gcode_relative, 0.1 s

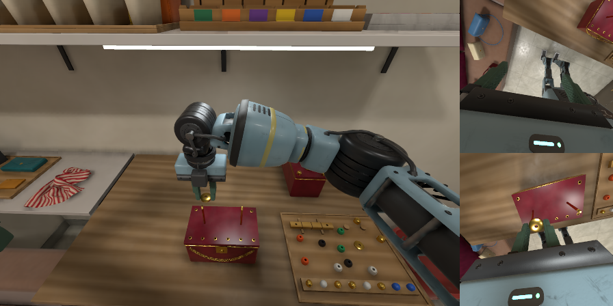R 475 15 1030, -1 0 -100, -16 -99 0, 29. L 289 301 1205, 0 0 -100, 0 -100 0, 110. Base. Head -7 37. Camera 152 -10 1409, 79 -10 -60, -12 -99 0

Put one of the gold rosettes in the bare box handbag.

T1 G91 G1 X0.5 Y2.2 Z-3.7 A0.0 B0.0 C0.0 S0.0
